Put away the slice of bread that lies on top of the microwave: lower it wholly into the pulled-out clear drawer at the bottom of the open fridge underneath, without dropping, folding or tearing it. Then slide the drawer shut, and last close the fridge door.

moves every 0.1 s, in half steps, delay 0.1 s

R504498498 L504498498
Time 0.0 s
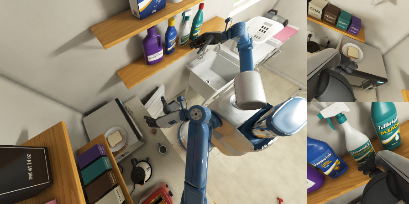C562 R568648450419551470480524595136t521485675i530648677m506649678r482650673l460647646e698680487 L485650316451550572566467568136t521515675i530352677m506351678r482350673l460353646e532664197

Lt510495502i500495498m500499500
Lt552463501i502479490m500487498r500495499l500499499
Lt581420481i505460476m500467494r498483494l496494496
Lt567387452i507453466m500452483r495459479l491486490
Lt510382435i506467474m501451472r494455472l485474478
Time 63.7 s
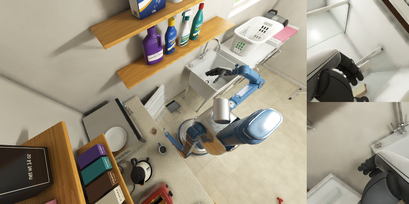C562 R632738443419550470480524595136t521484675i530649677m506649678r482650673l460647646e773773441 L448976319430571493571570509042t521466677i534402678m509403678r486443594l470445585e569890255

Lm500495501
hold
Lm500495500
Lt500498500i500502500m500499500
L513496509501506494500t500494500i500505500m500505500
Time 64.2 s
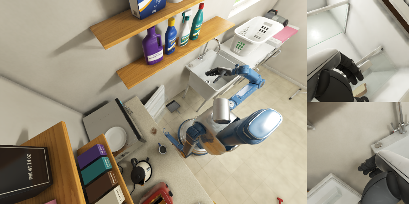C562 R632738443419550470480524595136t521484675i530649677m506649678r482650673l460647646e773773441 L448976319430571493571570510043t521466677i534402678m509401678r486443594l470445585e570890255

L534488524501512492500t500491500i500508500m500509500
L558480541501520490500t500490500i500510500m500512500
L573476548501528490500t500490500i500511500m500512500
L579472555503530488500t500496500i500506500m500506500
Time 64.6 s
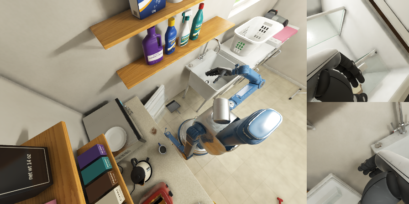C562 R632738443419550470480524595136t521484675i530649677m506649678r482650673l460647646e773773441 L456973325434575500575566502022t522455677i534412678m509412679r486443594l470445585e573888250

L580470557506528485500t500496500i500505500m500504500
L576464563508524483500t500497499i499502499m500502499r500500499l500500499
L573460564510520479500t500499500i500502500l500499500e514480465
L567456568515514475500t500498500e509484475
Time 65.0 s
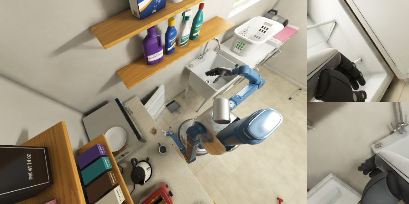C562 R632738443419550470480524595136t521484675i530649677m506649678r482650673l460647646e773773441 L473967338444582513581557490010t522450676i533418678m509418678r486443594l470445584e579883240

L563452567517510472500e508488483
L557452567519506472500e503494490
L551452564519504472500l500501500e494498495
L546458557517502474500e488500499
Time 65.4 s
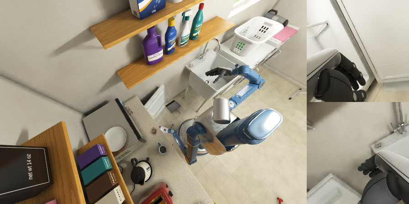C562 R632738443419550470480524595136t521484675i530649677m506649678r482650673l460647646e773773441 L487958353462589526591542492009t522449677i534419678m509419678r486443593l470444585e581880237

L539464549515502477500e488500501
L528474535510502483500e488500501
L519482524507500489500e490500501
L511490513505500492500e492500499
